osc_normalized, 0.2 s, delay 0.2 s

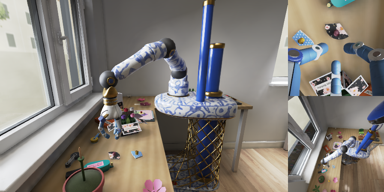R 395 477 110, 0 -1 -100, 84 -55 1, 32, tips 0 -24 147, 21 12 146, -21 12 146. Base. Camera 176 1044 445, 13 -96 -26, -99 -13 -2

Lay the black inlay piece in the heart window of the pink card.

[0.000, 0.003, -0.007, 0.000, 0.000, 0.000, 0.55, 0.000, 0.000, 0.000, 0.000, 0.000, 0.000, 0.000, 0.000, 0.000, 0.000, 0.000, 0.000]
